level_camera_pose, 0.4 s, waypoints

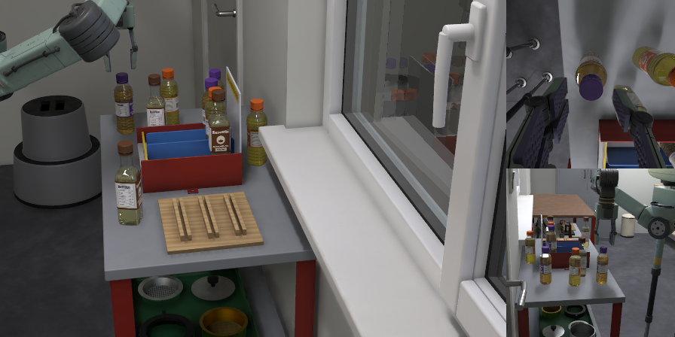R -336 624 1925, 0 100 -1, 98 0 18, 50. Base. Camera 816, 0 43 90, 100 0 0
R416656731500600499598500518050 B500500500

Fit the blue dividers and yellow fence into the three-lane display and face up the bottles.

R416660731500600500598500518050
